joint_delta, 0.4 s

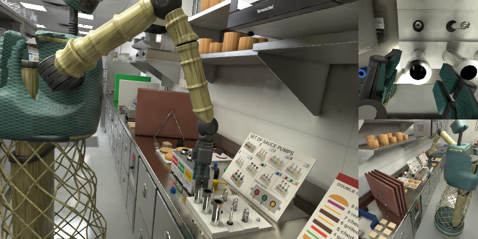R joints 130 16 -4 108 -20 -22 5, 689 -365 125, 0 0 -100, -3 -100 0, 62. Torso joints 834. Base. Camera 462 -1249 544, 12 97 -19, 99 -10 11

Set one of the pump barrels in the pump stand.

R499501500500500502499466 B500500500
